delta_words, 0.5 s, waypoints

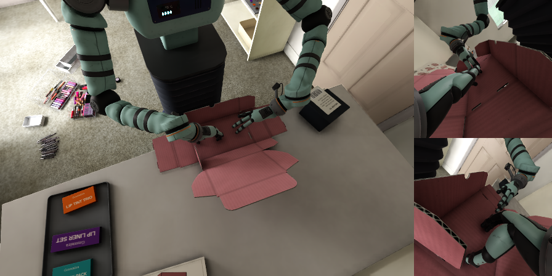R 5 659 285, 1 100 0, 96 -1 29, 61, tips 13 1 104, 18 76 105, 3 75 104. L 170 657 347, -21 98 -2, 88 20 44, 13, tips 46 -87 63, 22 -120 82, 3 -105 104. Base. Camera 1473, 0 91 40, 100 0 0

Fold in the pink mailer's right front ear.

R left 1 down 10 away 1 tipleft 1 open 1t501502501i500501500m501503502 L right 43 up 37 away 24 tipaway 1 ccw 20 tipright 8 open 12t501501500i500500500m501476481 B500500500
